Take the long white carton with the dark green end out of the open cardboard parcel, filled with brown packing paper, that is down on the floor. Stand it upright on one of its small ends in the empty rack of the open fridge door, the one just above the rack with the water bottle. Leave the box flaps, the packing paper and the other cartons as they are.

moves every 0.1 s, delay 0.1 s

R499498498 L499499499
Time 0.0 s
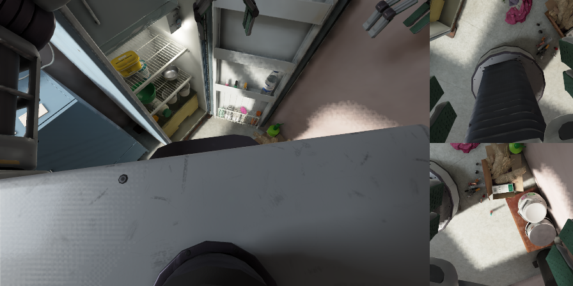C569 R616569358499600501599500515112e643523261 L503568356501600500599499515112e414534314 E492569

E495490
E484464
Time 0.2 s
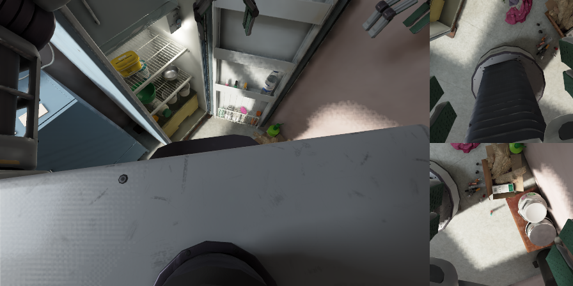C569 R616569358499600501599501515112e643524261 L503568356500600500599500515112e414534314 E492569

L499498498 E469432
E457406
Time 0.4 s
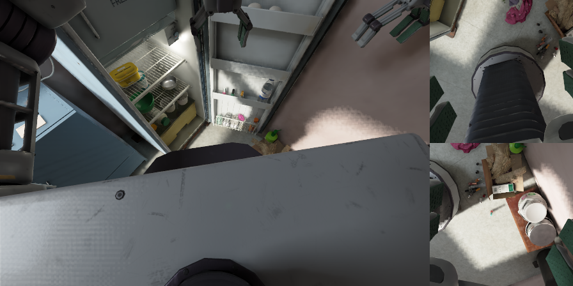C564 R612570361499600500598501518112e642525265 L498569355500600500598500519112e411535309 E490564

E452397
E458409
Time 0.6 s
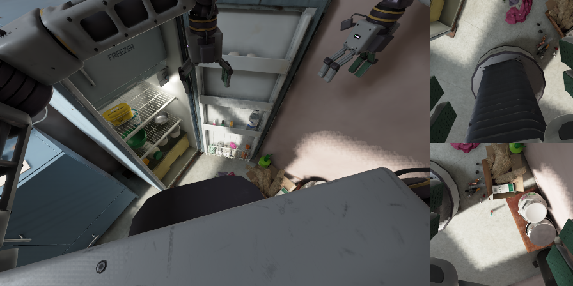C552 R599574369499600500596501528112e638529276 L487573352500600500596500528112e404539298 E484552

E471438
hold
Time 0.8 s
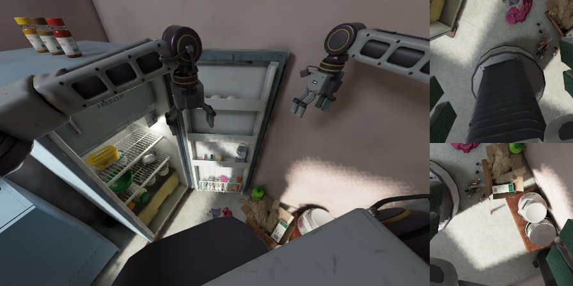C541 R585578376499600500593501537112e633533287 L475577349500600500593500537112e398543288 E479540

hold
hold
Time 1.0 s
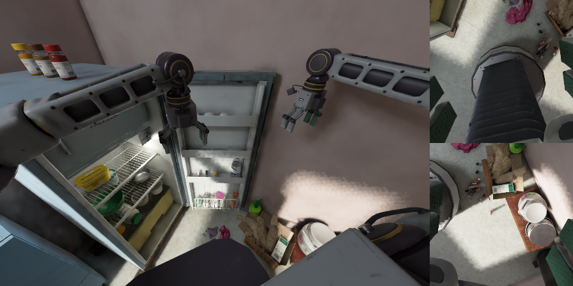C537 R581579379499600500592501540112e631534291 L472578348500600500592500540112e397544284 E477536

hold
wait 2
R500499498
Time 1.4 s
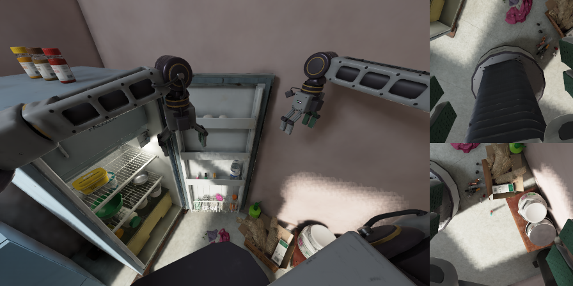C536 R580579379499600500592501540112e631534292 L471578347500600500592500540112e396544284 E477536

R500501498 L499501499
R500505498e499507502 L499506499e502508501
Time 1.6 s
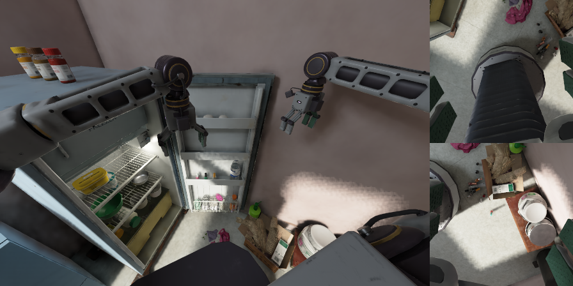C536 R580579379499600500592501540112e631534292 L471578347500600500592500540112e396544284 E477536

R500510498e499513502 L500511498e502514501
R500516498e499518502 L500516498e502519501
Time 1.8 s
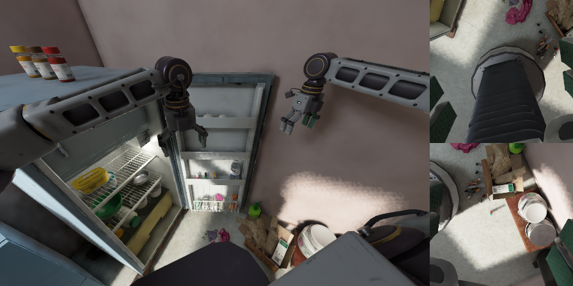C536 R580580379499600500592500540112e631533292 L471579348501600500592499540112e396543284 E477536

R500520498e499521502 L500520499e502521501
R500525498e500524502 L499525499e501524501
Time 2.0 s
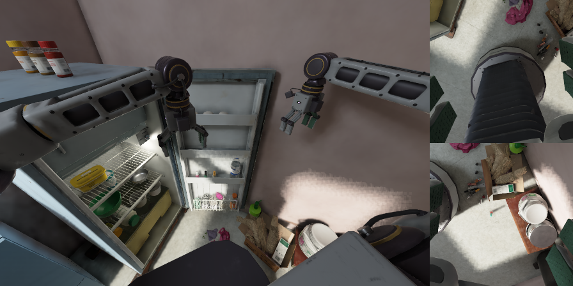C536 R580580379499600500592501540112e631533292 L471579348501600500592499540112e396543284 E477536

R500521498e500522502 L499522498e501523501
R499517498e499519502 L499518498e502520501
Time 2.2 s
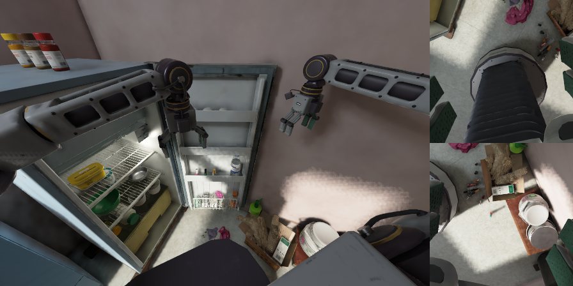C536 R580581379499600500592501540112e631534292 L471580348500600500592500540112e396544284 E477536

R499517497e499520502 L499517498e502520501
R500519497e499521502 L499518499e502521501
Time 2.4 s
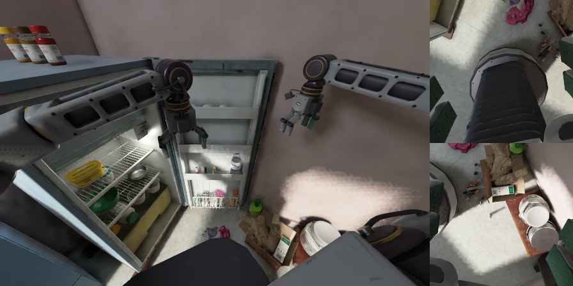C536 R580581379499600500592501540112e631533292 L471580347500600500592500540112e396544284 E477536

R500519498e499522502 L500519499e502521501
R500520499e499523503 L500520498e502522501
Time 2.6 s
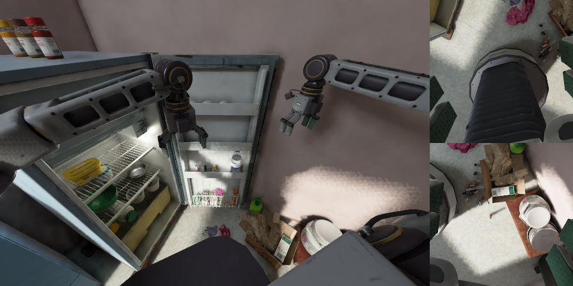C536 R580581379499600500592500540112e631533292 L471580348501600500592499540112e396544284 E477536

R500519499e499522502 L500520498e502522501
R500520498e499522502 L499521499e502523501
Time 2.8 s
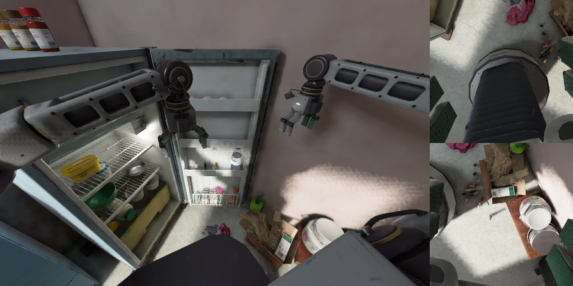C536 R580581379499600500592501540112e631534292 L471580347500600500592500540112e396544284 E477536

R500520497e499522502 L499520499e502523501
R500520498e499522502 L499520499e502523501
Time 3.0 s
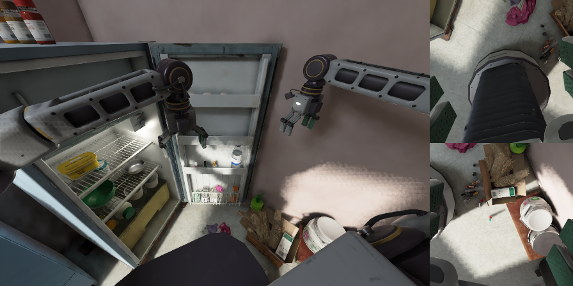C536 R580581379499600500592501540112e631533292 L471580348500600500592500540112e396543284 E477536

R500521498e499523502 L500521498e502523501
R499521498e499523502 L500521498e502523501
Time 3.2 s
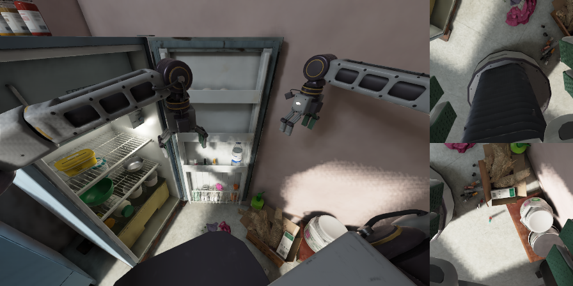C536 R580581379499600500592501540112e631533292 L471580348500600500592500540112e396543284 E477536

R499520498e499523502 L499520499e502523501
R500518498e499522502 L499518499e502522501
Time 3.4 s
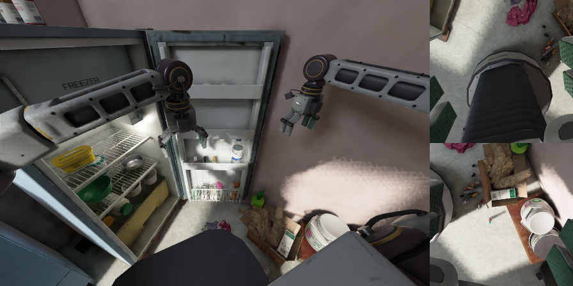C536 R580581379499600500592501540112e631533292 L471580348500600500592500540112e396543284 E477536

R500514498e499520502 L500515499e503520501
R500509499e499514502 L500510499e503514501
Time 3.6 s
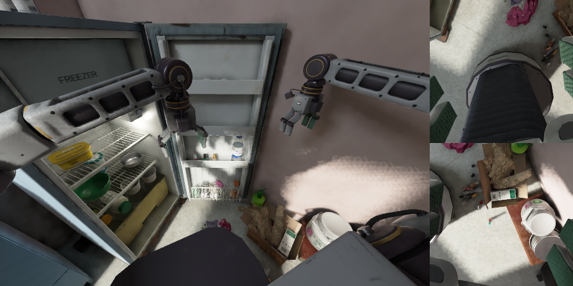C536 R580580379499600500592501540112e631533292 L471579348500600500592500540112e396543284 E477536

Re499507502 Le502507501
R500499498
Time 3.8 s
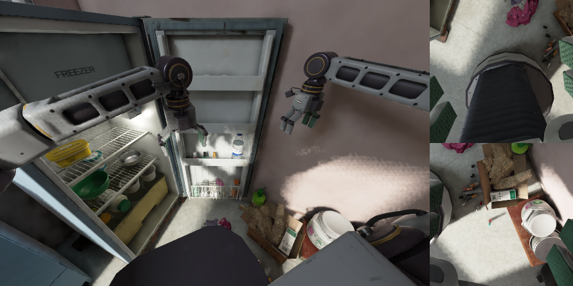C536 R580579379499600500592501540112e631534292 L471578348500600500592500540112e397544284 E477536

L500499498
hold
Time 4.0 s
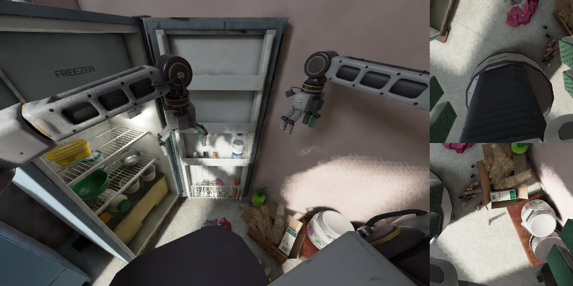C536 R580579379499600500592501540112e631534292 L471578348500600500592500540112e397544284 E477536

hold
R503506495502501500500e502496492
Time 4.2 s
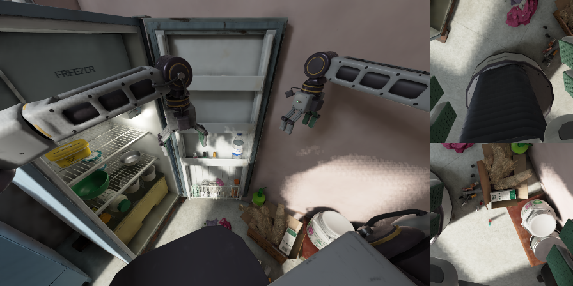C536 R580579379499600500592501540112e631534292 L471578348500600500592500540112e397544284 E477536

R505512491504502500500e503488482
R507514489505503501500e501481478
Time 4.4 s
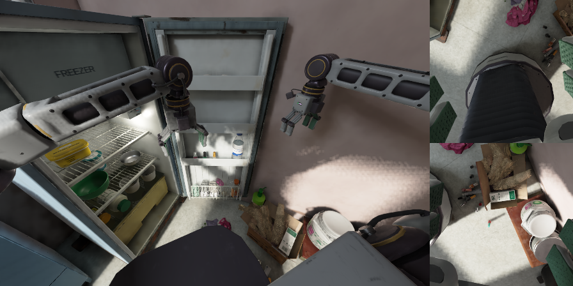C536 R581581378499600502592500539112e632533290 L471578348500600500592500540112e397544284 E477536

R509519487506504501500e499474472
R511525485507505501500e498474469 L499499499
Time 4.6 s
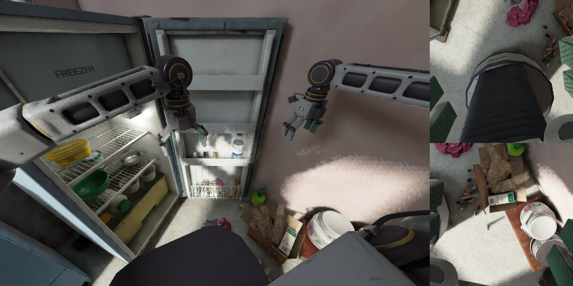C536 R583585376499600506593499537112e632529285 L471578348500600500592500540112e397544284 E477536

R513529484508506501500e499483470
R515536483508507502500e501490472
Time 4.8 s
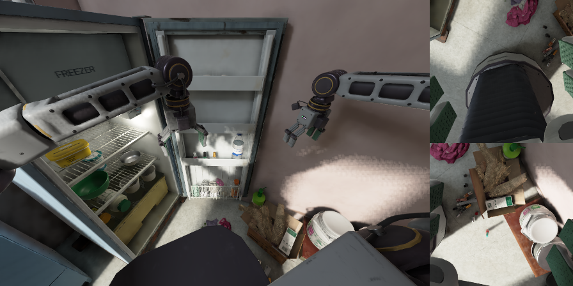C536 R586591373498599512595498532112e632522278 L471578348501600500592500540112e397544284 E477536

R516542481507508502500
R515544481506509502500
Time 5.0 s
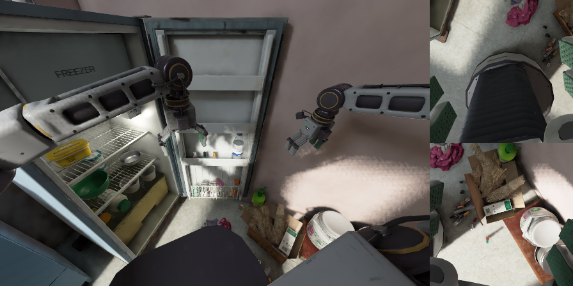C536 R589601369498598518596498527112e632520271 L471578348501600500592499540112e397544284 E477536

R514545482505509502472
R514545484504509502500
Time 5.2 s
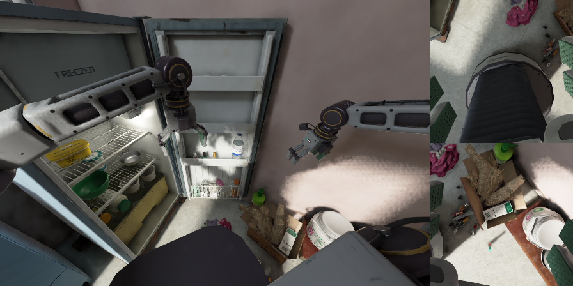C536 R592611365497598522598498520112e631518266 L471579348501600500592500540112e396544284 E477536

R514546485503510503500
R513547485502510503500
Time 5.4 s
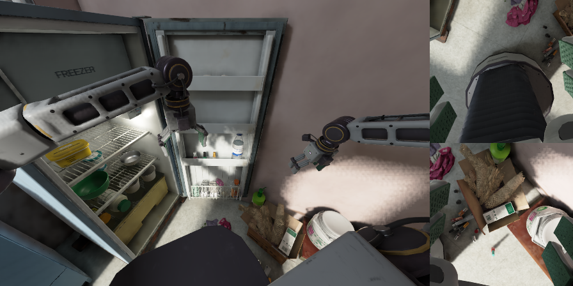C536 R596621362497597525599500513096e631518265 L471579348501600500592500540112e397544284 E477536

R513547486501510502500
R512547487500510502500
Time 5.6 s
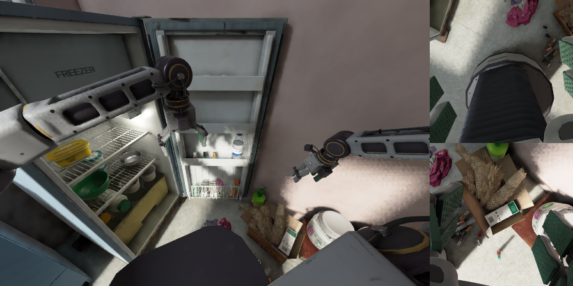C536 R599632359496596526600503505084e631518266 L471579348500600500592500540112e396544284 E477536

R512547488500511502500
R511548489499511502500
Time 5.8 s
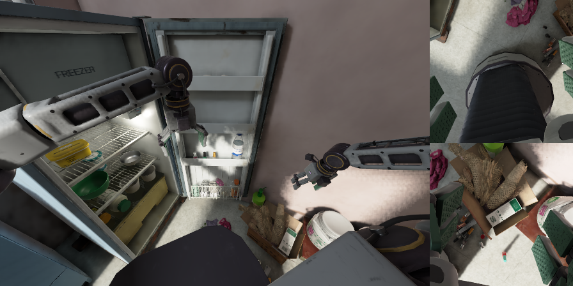C536 R601643356496597526600504497084e632520270 L471579348500600500592500540112e397544284 E477536

R511548489498511502500
R511548490498512502500
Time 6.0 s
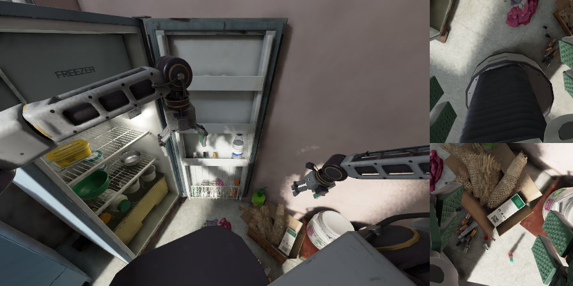C536 R604654354497597525599506488084e633524275 L471579348500600500592500540112e396544284 E477536

R510548491497513502500
R510549491496513501500
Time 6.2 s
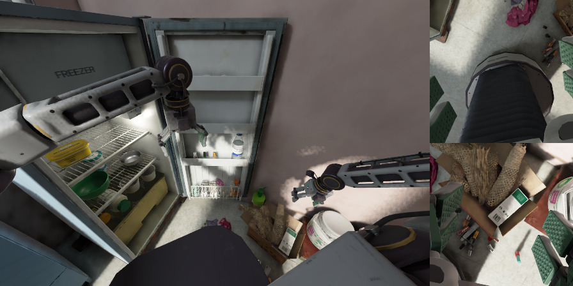C536 R606666352497597523597508479084e634529279 L471579348500600500592500540112e396544284 E477536

R509548493496513501500
R508548493495513501500
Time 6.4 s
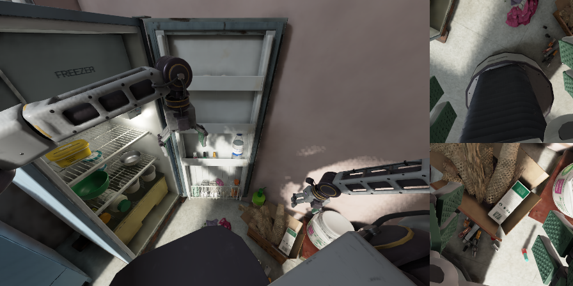C536 R608677350498598520595508469084e635537284 L471579348500600500592500540112e396544284 E477536

R508549493494513501500
R508549494494514501500
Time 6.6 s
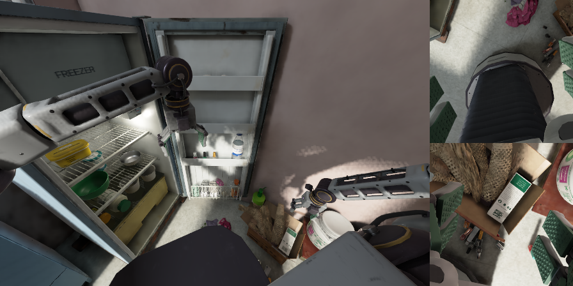C536 R610688349498599516591508459084e636545288 L471579348500600500592499540112e396544284 E477536

R507548495493515500500
R506548496493514500500
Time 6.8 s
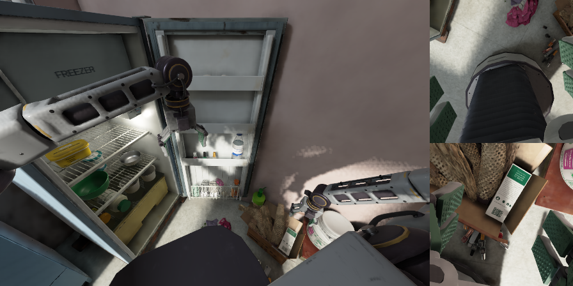C536 R612700348499599510586506449084e635554292 L471579348500600500592500540112e396544284 E477536

R505549497493513500500
R504549497495510500500
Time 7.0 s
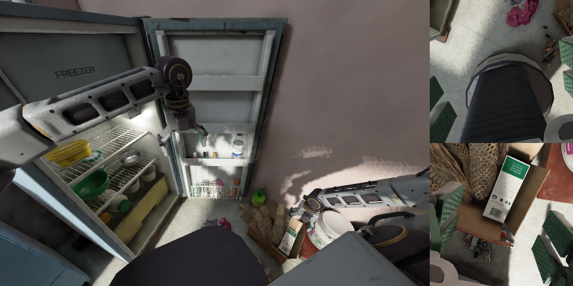C536 R613711347499600505580503440084e634564295 L471579348501600500592499540112e396544284 E477536

R502546498497507499500
R501541499
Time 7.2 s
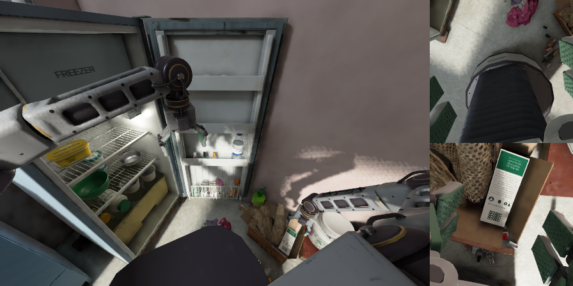C536 R614723347499600501575501434084e631575298 L471579348500600500592499540112e396544284 E477536

R500534500500501500500
R500525500
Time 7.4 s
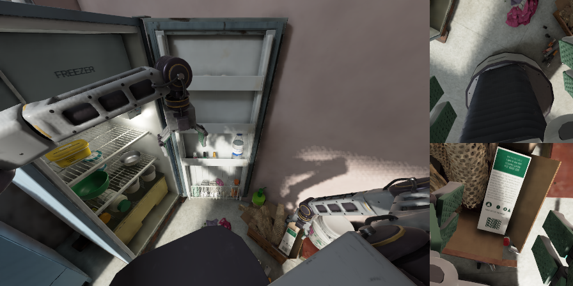C536 R614732347500600500574500433084e628584300 L471579348500600500592500540112e396544284 E477536

R500517500
R500507500
